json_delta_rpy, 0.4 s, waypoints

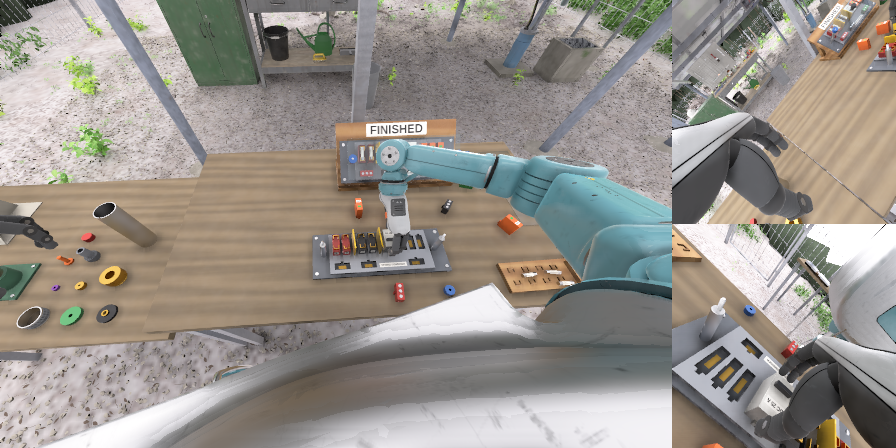R 351 -259 55, 0 1 -100, -97 23 0, 63, tips 16 6 124, 21 83 125, 4 84 125. L 388 401 263, 1 0 -100, -87 50 -1, 66, tips 15 -6 124, 21 -88 125, 4 -87 125. Base. Head -18 57. Camera 111 -22 587, 52 -17 -84, -31 -95 0

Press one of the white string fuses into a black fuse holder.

{"right": {"position": {"x": 0.0, "y": 0.0, "z": 10.0}, "rotation": {"roll": 0.0, "pitch": 0.1, "yaw": 0.0}, "grip": 0.70, "thumb": {"thumb_x": -1.0, "thumb_y": 0.0, "thumb_z": 0.0}, "index": {"index_x": 0.0, "index_y": 3.9, "index_z": -0.1}, "middle": {"middle_x": 0.0, "middle_y": 2.2, "middle_z": -0.1}}, "left": {"position": {"x": 0.4, "y": 0.1, "z": 0.3}, "thumb": {"thumb_x": -0.1, "thumb_y": -0.1, "thumb_z": 0.0}, "index": {"index_x": 0.0, "index_y": -0.1, "index_z": 0.0}, "middle": {"middle_x": 0.0, "middle_y": -0.1, "middle_z": 0.0}}, "base": {"forward": -0.1, "left": -0.3, "turn_left": 0.0}}
